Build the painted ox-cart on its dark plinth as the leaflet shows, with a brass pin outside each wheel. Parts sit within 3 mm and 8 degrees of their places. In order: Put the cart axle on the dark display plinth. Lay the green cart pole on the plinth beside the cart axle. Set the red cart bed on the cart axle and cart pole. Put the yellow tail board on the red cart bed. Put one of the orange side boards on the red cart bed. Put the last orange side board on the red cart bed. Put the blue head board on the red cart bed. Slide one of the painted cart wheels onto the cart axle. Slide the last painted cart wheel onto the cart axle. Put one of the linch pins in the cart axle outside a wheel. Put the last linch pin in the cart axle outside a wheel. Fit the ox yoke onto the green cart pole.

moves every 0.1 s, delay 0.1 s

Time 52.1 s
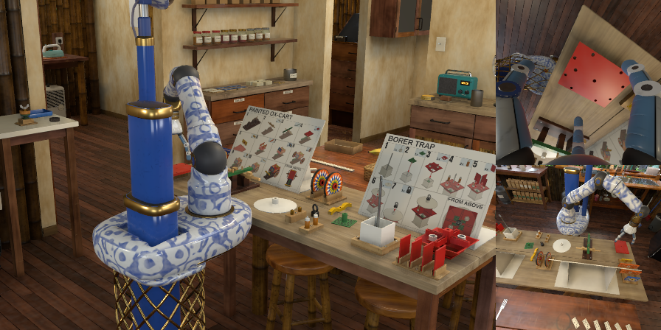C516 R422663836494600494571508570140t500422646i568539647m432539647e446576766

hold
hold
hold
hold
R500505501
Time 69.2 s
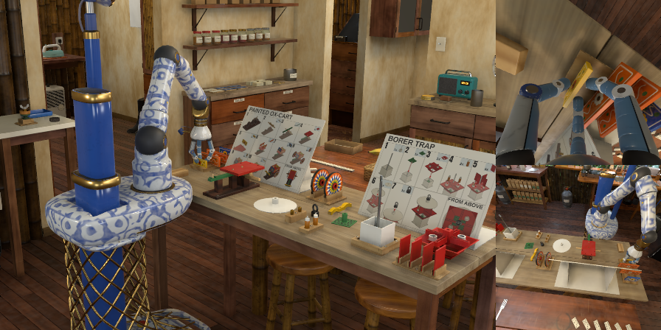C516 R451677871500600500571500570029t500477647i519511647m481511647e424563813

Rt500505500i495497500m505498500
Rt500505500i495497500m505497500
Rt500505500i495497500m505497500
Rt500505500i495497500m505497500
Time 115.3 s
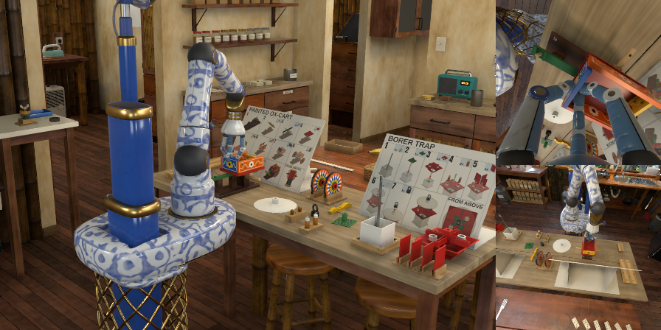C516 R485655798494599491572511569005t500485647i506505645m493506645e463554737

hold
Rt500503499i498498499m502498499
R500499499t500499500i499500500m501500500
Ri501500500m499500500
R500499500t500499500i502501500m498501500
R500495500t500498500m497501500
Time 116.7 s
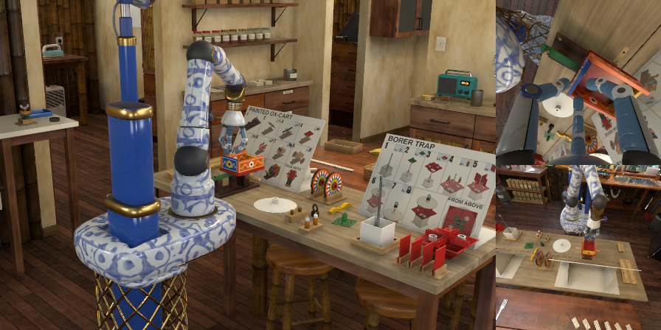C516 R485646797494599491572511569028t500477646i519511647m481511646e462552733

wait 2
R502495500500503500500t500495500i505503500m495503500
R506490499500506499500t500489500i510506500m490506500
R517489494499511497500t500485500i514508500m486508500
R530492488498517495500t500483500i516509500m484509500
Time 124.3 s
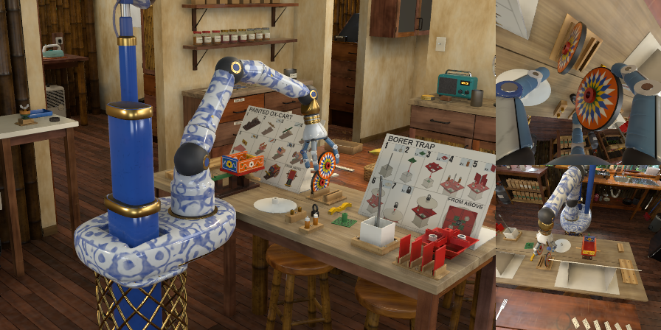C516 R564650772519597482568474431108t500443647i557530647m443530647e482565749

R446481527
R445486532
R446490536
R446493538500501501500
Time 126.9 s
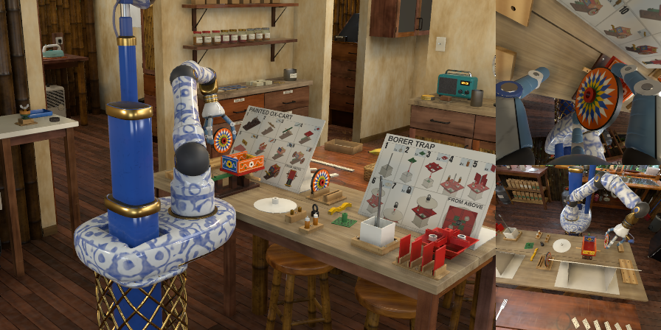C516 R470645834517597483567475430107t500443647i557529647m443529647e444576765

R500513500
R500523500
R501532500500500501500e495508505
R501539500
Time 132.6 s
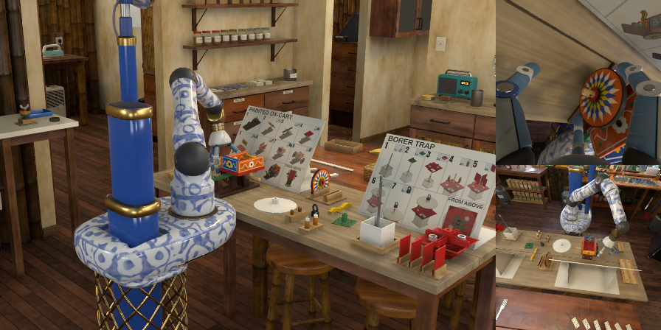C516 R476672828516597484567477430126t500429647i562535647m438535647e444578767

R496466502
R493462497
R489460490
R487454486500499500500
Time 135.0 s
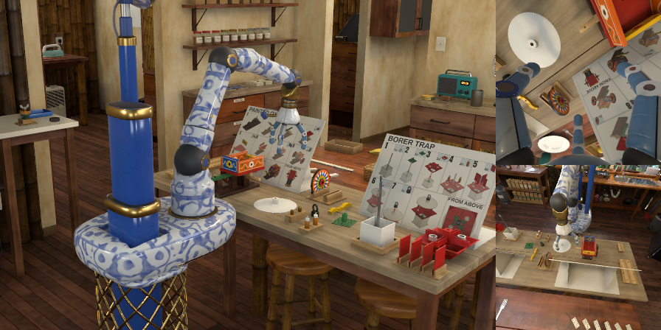C516 R537641790493600506528496596125t500429647i561535647m439535647e481557737

R543509484508465500500
R543510484508465499500
R542510483509466499500
R540511484509468499500
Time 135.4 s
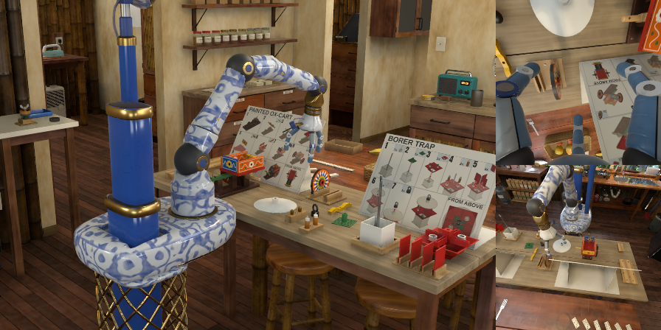C516 R556645783488599512477486596125t500429647i561535647m439535647e495564736

R536512486508471499500
R530514489507476498500
R523515491506482498500
R512512495504490499500
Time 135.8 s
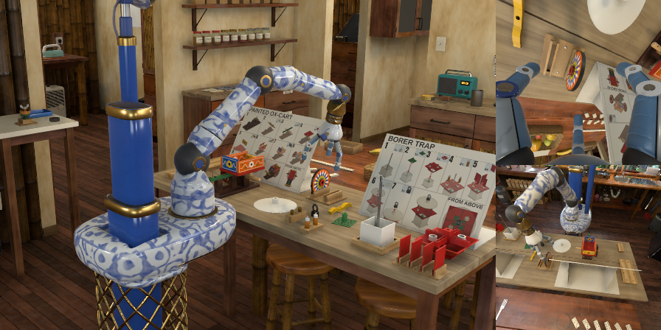C516 R571650777483597516439476576125t500429647i561535647m439535647e510573732

R505510498502496499500
hold
hold
R500500500
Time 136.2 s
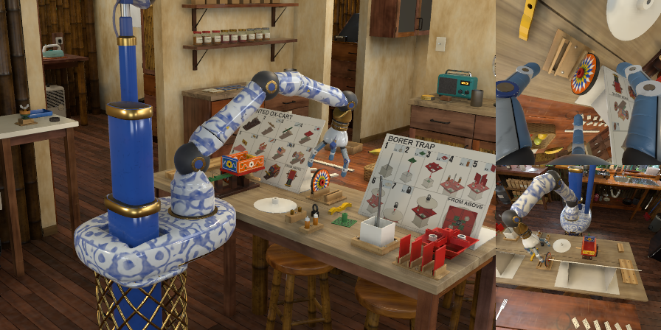C516 R574654775482597518432475568125t500429647i561535647m439535647e513576731

hold
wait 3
R500505500
R500512500
R500519500
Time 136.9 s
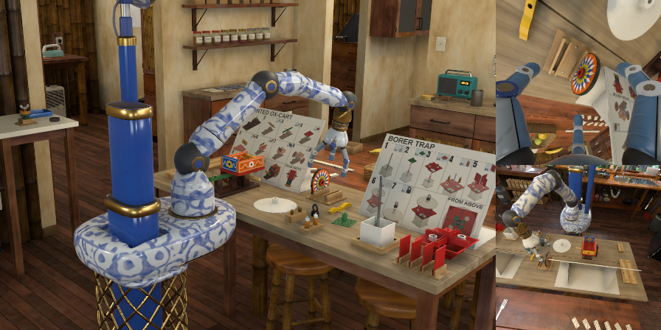C516 R574655775483597518432475569125t500429647i561535647m439535647e513576732

R499524500500500501500
R499523500
R500520500
R500519500e502506506
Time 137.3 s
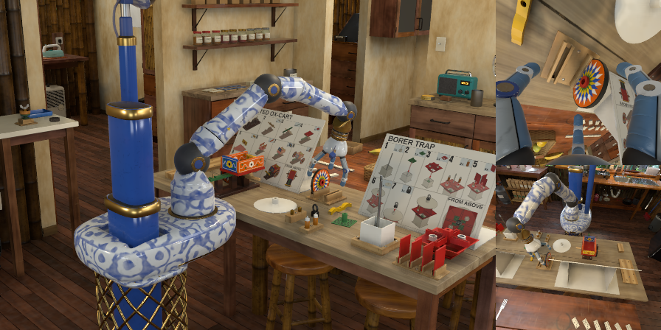C516 R574664775482597518432474569125t500429647i561535647m439535647e515579732

R500518500e502506506
R500515500
R500510499
R500504500
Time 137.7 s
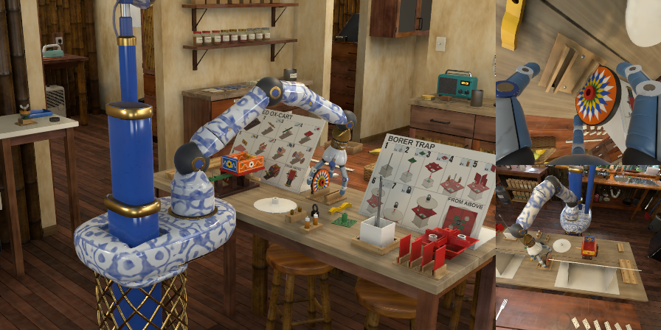C516 R574672776481597518432474569125t500429647i561535647m439535647e517581734

hold
R500500500
hold
hold
hold
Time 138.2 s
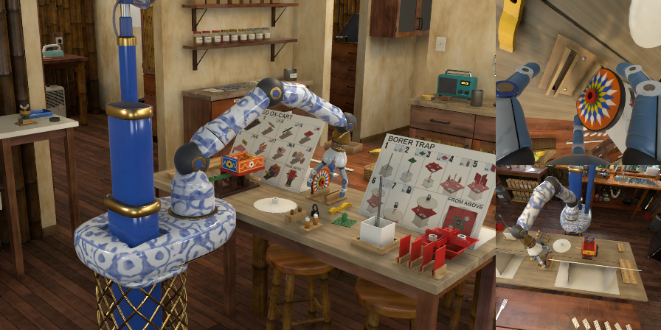C516 R574673775482597518432474569125t500429647i561535647m439535647e517582734

hold
R500500500t500505500i496498500m505498500
Rt500510500
Rt500504500i496498500m504498500
Rt500501500i496498500m501500500
Rt500499500i500501500
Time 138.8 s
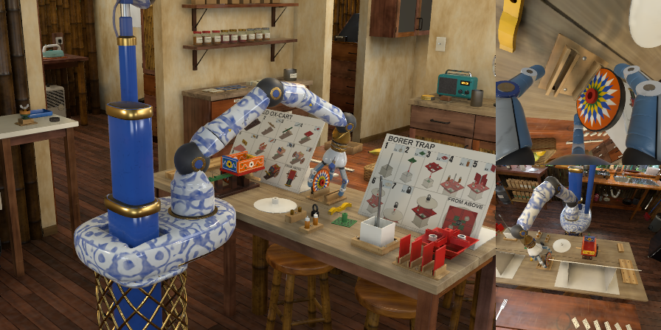C516 R574673775482597518432474569116t500436647i558533647m442533646e517582734

Rt500501500
R500500500t500503500i501501500
Rt500499500i498499500m503498500
Rt500503500i492496501m507496501
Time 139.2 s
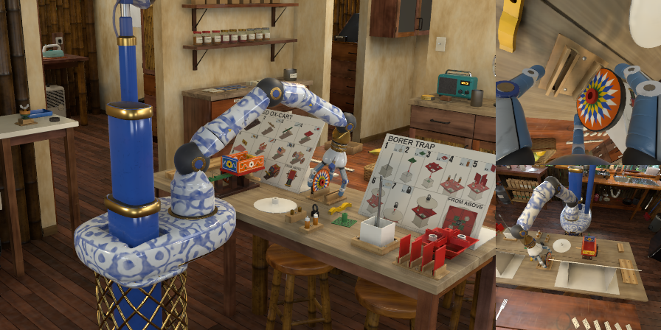C516 R574673775482597518432474569116t500437647i559534647m442534646e517582734

Rt500505500i489494501m510494501
hold
hold
hold
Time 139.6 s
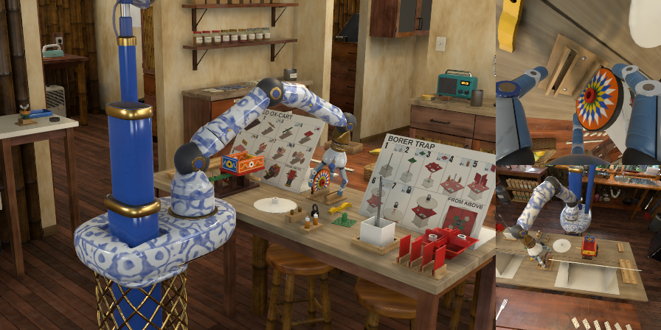C516 R574673776482597518432474569109t500441647i557531647m443531646e517582734

hold
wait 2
R500494500
R500487500
R500480499m510497501
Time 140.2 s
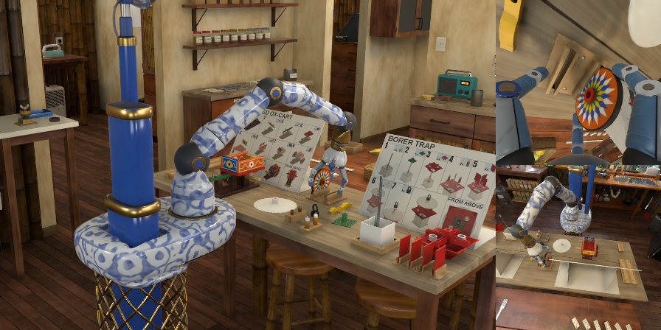C516 R574672776482597518432474569109t500441647i557530647m443530647e517581734

R500476499
R497475500t500500501
R491476501
R477478503
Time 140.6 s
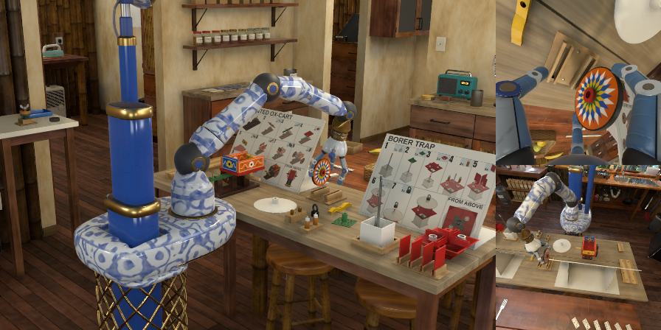C516 R573662775482597518432474569108t500441647i557530647m443529647e514578733

R463477504500501500500
R450477505
R443477506
R440477507
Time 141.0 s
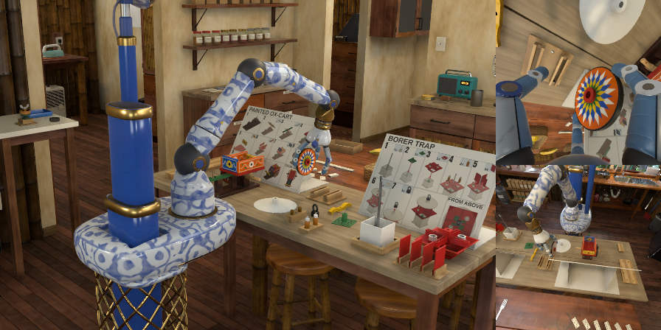C516 R556653777483597519433475569108t500441648i557530647m443529647e502566730

R439478506499500501500
R443481505
R448485505
R458492504
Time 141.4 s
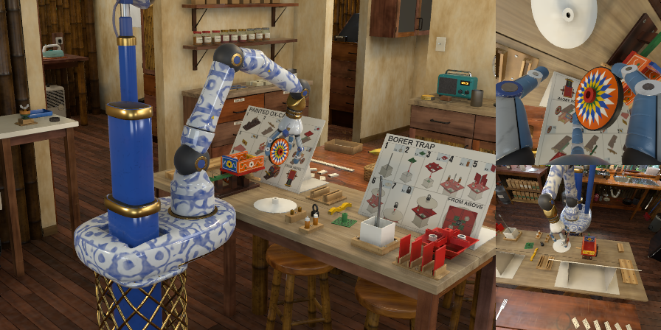C516 R531644780483597519433475570108t500441648i557530647m443529647e484554724

R468499503
R482505502
R493508501500500500500
hold
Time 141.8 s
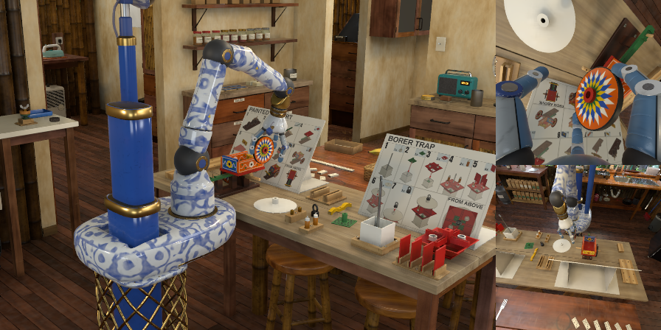C516 R520644782483597518433475570108t500442648i557530647m443529647e476550720

R500502500
R500500500
hold
hold
hold
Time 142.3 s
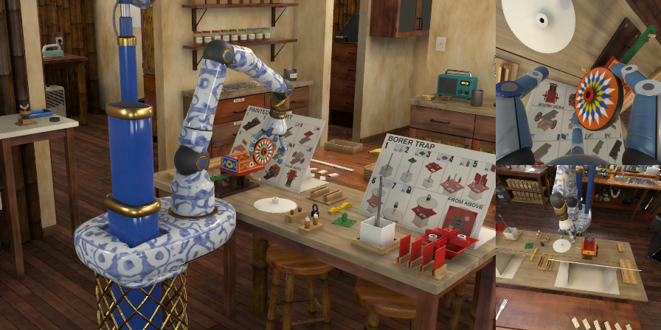C516 R520645782483597518433475570108t500442648i557530647m443529647e476550721

hold
R500505500
R500513500
R500524500500500501500
R501533500
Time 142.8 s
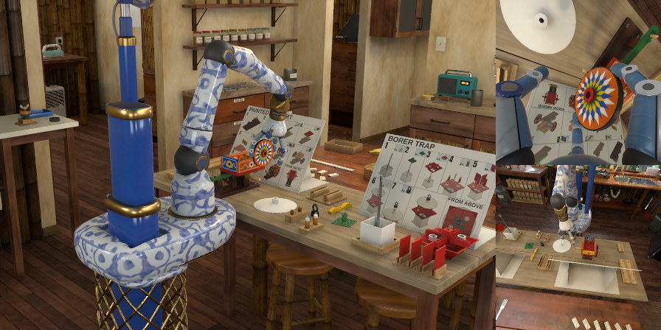C516 R520648782483597518433475570108t500441648i557530647m443529647e477551721

R501538500
R500540499
R499536499
R500530499
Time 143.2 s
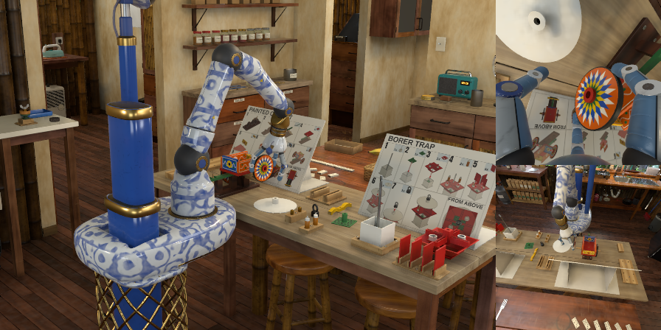C516 R520664782482597518433474570108t500441648i557530647m443529647e484554727

R500520500
R500512500500501501500e504505507
R500505499
hold
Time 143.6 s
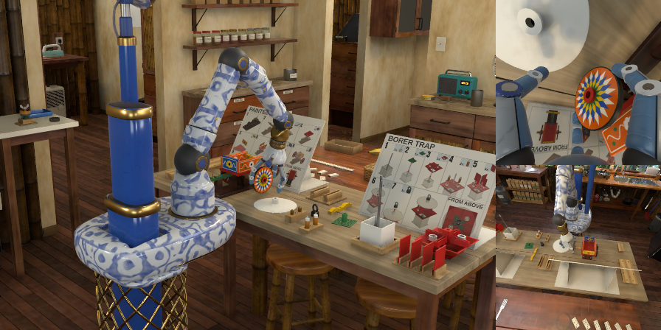C516 R520673782481596518434474570108t500441648i557530647m443529647e488557730

hold
hold
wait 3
R499500501501499499500
R498501503
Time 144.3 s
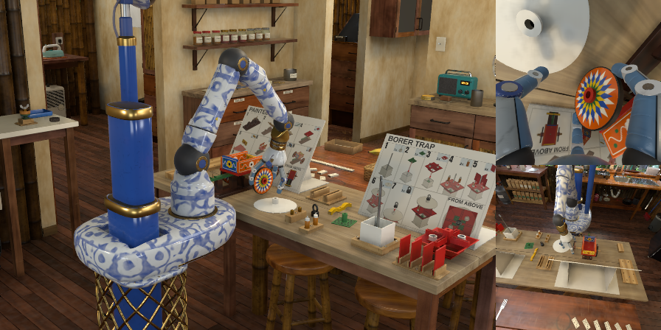C516 R520674782481596518434474570108t500441648i557530647m443529647e488558731

R497501504
R497500504501500500500
R497499504
R496499504
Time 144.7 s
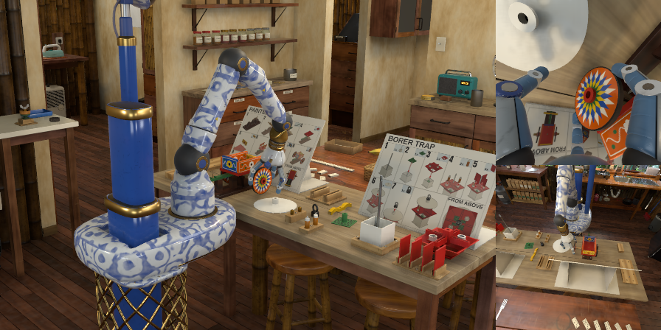C516 R519674783482596519433473569108t500441648i557530647m443529647e488558731

R496500504
R496500504
R496500504
R496499504
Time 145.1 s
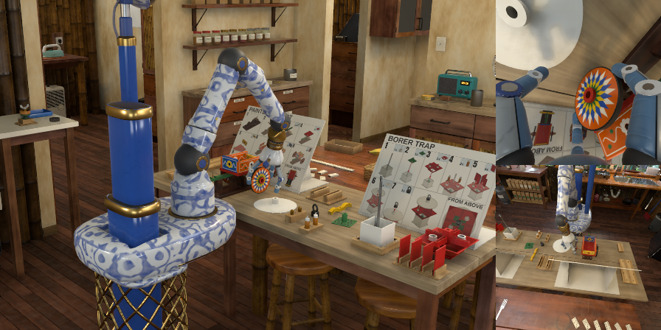C516 R517674785482596520433473569108t500441648i557530647m443529647e487558731

R496499504
R496500504
R496500504
R497500504
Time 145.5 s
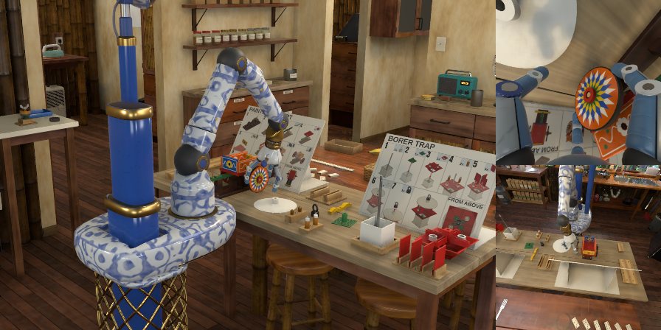C516 R516674787482596520433473569108t500441648i557530647m443529647e486558732

R497499504
R496500504
R496500504
R496500504
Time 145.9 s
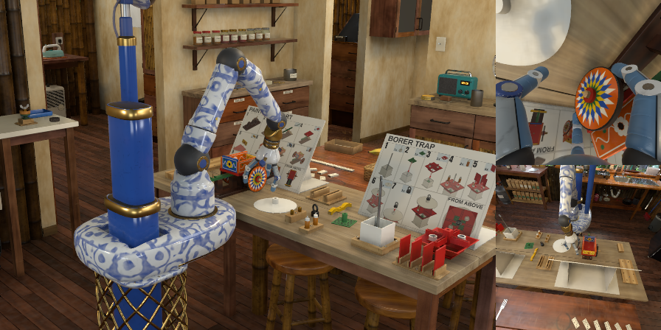C516 R514674788482596520433473569108t500441648i557530647m443529647e486558733

R496499504
R497499503
R498500502
hold
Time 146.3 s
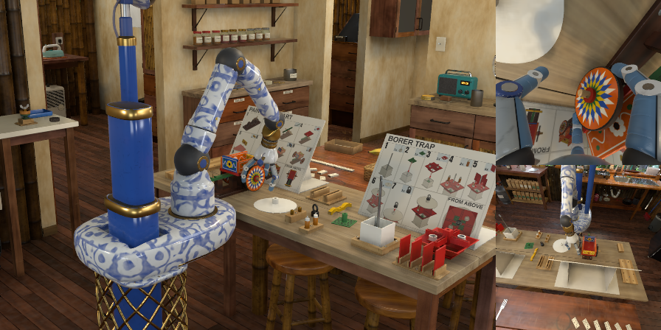C516 R513674790482596520433473569108t500441648i557530647m443529647e485558733

hold
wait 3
R499499501t500499500i492499501m508499501
Rt500494500i497502501m503502501
Rt500489499i503505500m497505500
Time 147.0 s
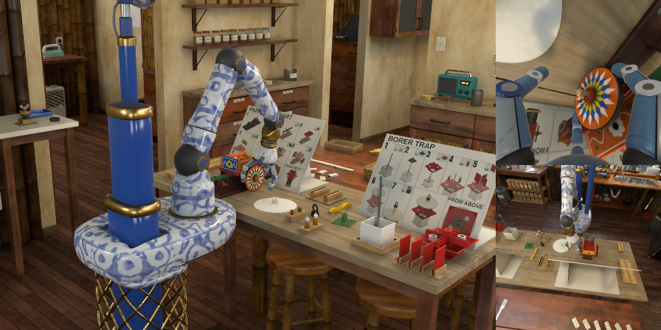C516 R512674791482596520433473569109t500441648i557530647m443530647e485558734

R501500499t500489499i505506500m495506500
R504500496m495505499
R506499493
R507491493m499501500
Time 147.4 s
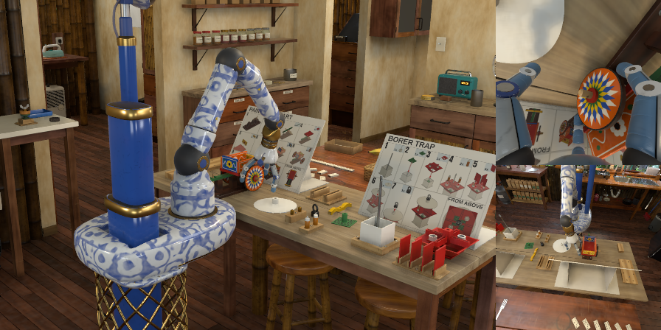C516 R513674789482596520433473569126t500429647i562536647m438535647e485558733

R506483494
R505477495
R503475497
R502479498
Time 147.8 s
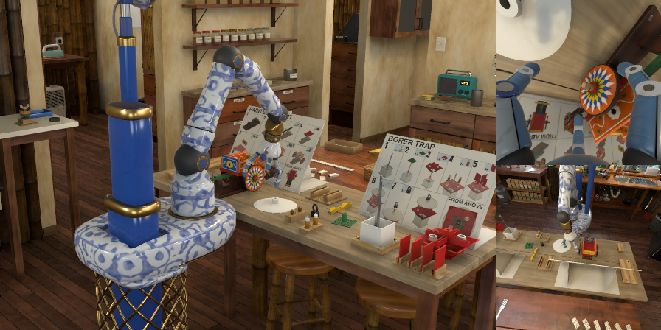C516 R515667787482596520433473569127t500429647i562536647m438536647e484555730

R501487499
R501494500
hold
hold
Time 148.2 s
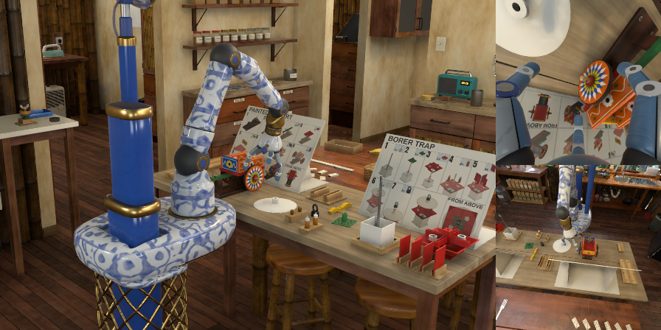C516 R516661787482596520433473569127t500429647i562536647m438536647e481554727

hold
R502500495t500506500i496498500m505497500
R506500488t500512500i491495500m509494500
R512500477t500511500i491494500m510494500
R518500467499500500500t500507500i491494500m510494500
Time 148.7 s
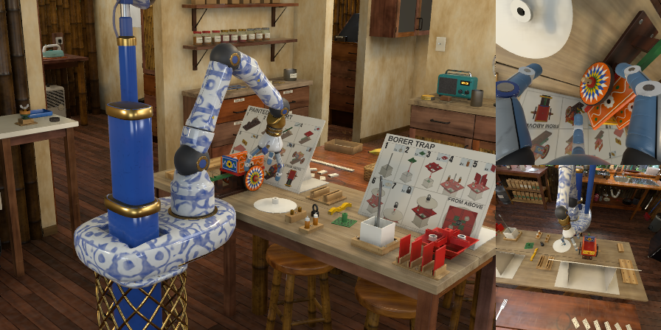C516 R517662784482596520433473569117t500435647i558534647m442533647e481553726

R523500457t500504500i490494500m510494500
R527501450499500499500t500503500i490495500m510494500
R528501448t500505500i490495500m510494500
R528501447t500507500i490494500m510494500
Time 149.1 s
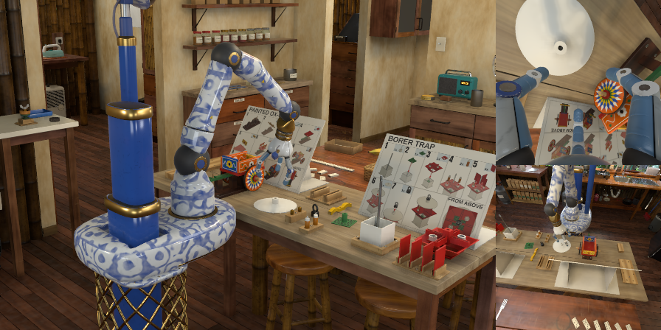C516 R526662767482596519433474569093t500443647i546526647m455526647e483552720

R528501447498499499500t500509500i490494500m510494500
R528502448t500508500i490494500m511494500
R526504452t500510500i489494500m511494500
R523507456t500512500i489494500m511494500
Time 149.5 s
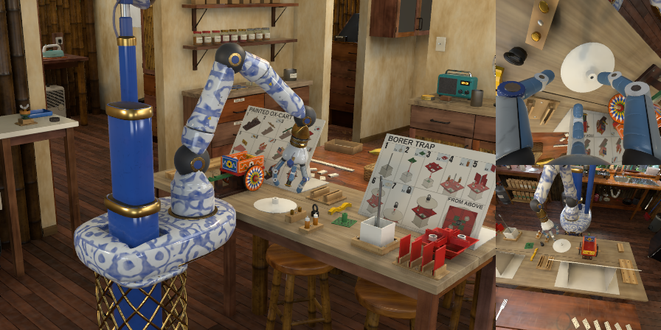C516 R538662744483597518432475569068t500452647i535520647m467519647e486553715

R519509465t500512500i489494500m511494500e514506498
R513511475499500499500t500512500i493496500m505497500
R507511487t500513500i495497500m505497500
R503509495i498499500m501499500
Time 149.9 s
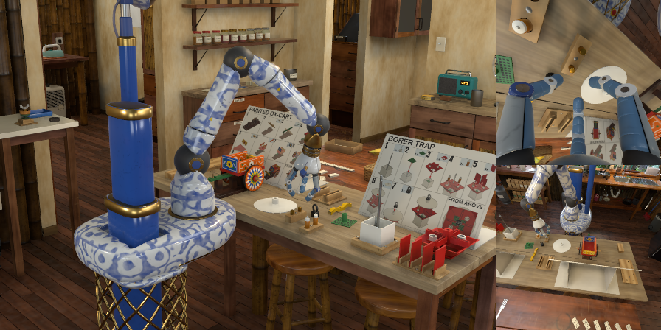C516 R546666729483597518432476569040t500467647i522513647m479512647e493555713

R501505499t500503499i493496498m507496498
Rt500502500i498499500m502499500
Rt500503499i497498499m502499499
Rt500507498i494497497m506497497
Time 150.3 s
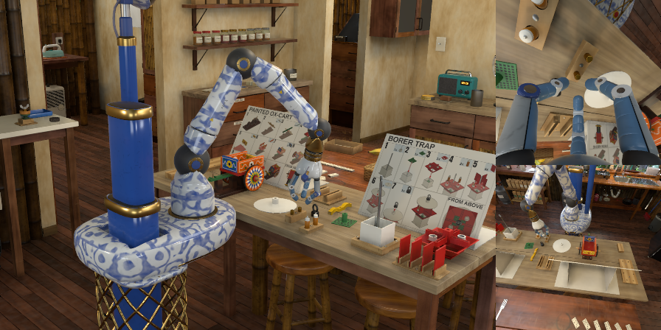C516 R546669727484597517432476569027t500475646i517510646m483510646e494556713

Rt500501500i501500500m499501500
Rt500502499i497498499m503498499
Rt500499501i504502502m496502502
hold
hold
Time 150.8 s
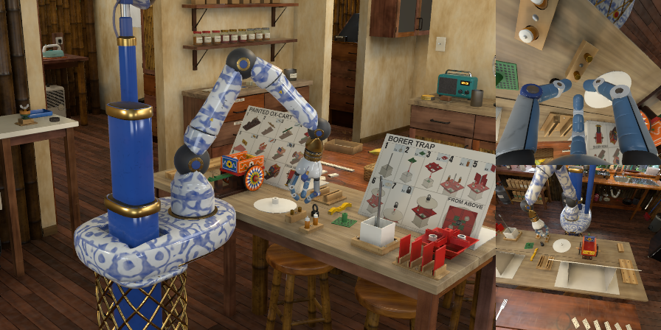C516 R546669727484597517432476569021t500479645i515509645m485509645e494556713

hold
R499505498
R499510496500500501500
R499515496
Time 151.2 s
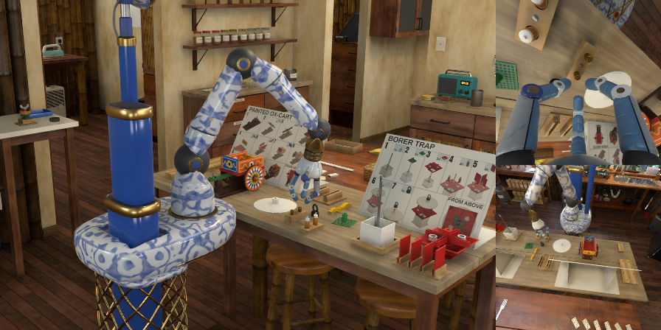C516 R546670727484597517432476569026t500479646i518510647m482510647e495556713

R500517498
R499515499
R500510500
R500505500
